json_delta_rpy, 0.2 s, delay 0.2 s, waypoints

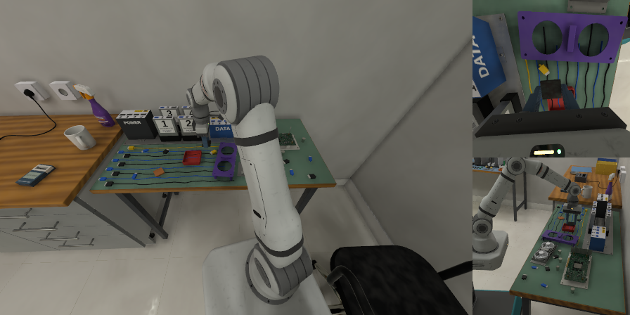R 595 131 95, 1 -1 -100, -98 21 -1, 39. Camera 2 131 590, 67 -17 -72, -24 -97 0

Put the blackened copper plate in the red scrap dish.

{"arm": {"position": {"x": -5.3, "y": 79.7, "z": -34.5}, "rotation": {"roll": 0.3, "pitch": 0.0, "yaw": 0.0}, "grip": 0.01}}
